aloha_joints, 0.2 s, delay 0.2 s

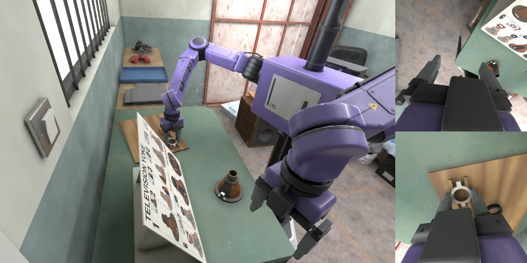R joints 112 63 47 111 -67 -77 -21, 457 -309 29, 0 0 -100, 100 -8 0, 49. L joints 152 18 10 83 3 -85 32, 550 300 281, 0 0 -100, 0 -100 0, 94. Torso joints 724. Base. Camera 813 385 638, -48 -66 -58, -84 54 7
[2.654, 0.316, 0.169, 1.457, 0.051, -1.480, 0.559, 1.00, 1.959, 1.106, 0.819, 1.931, -1.165, -1.343, -0.359, 0.52, 0.724, 0.000, 0.000, 0.000]

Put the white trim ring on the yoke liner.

[2.654, 0.316, 0.169, 1.458, 0.051, -1.480, 0.559, 1.00, 1.977, 1.113, 0.820, 1.941, -1.151, -1.361, -0.353, 0.41, 0.724, 0.000, 0.000, 0.000]
